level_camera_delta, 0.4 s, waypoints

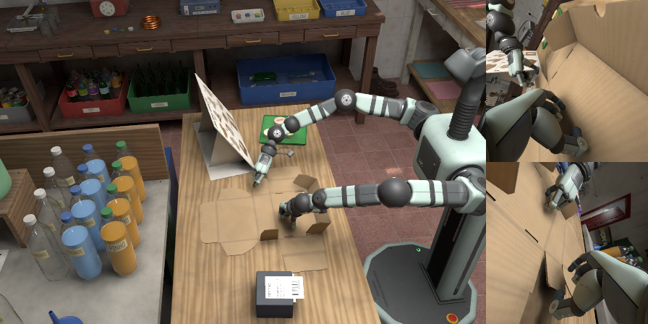R 3 1222 1284, -32 94 -7, -31 -18 -93, 24, tips 13 14 91, 13 65 92, 5 37 62, -8 34 55. L 105 1249 1099, -13 99 -7, 32 -3 -95, 25, tips 16 -13 90, 14 -64 90, 5 -37 63, -9 -34 55. Base. Camera 2069, -3 65 76, 100 5 0

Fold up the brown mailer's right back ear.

R503486480499499499496t506504496i500500500m500500500r500500500 L502519498498500498508t501500500i497484505r500500500
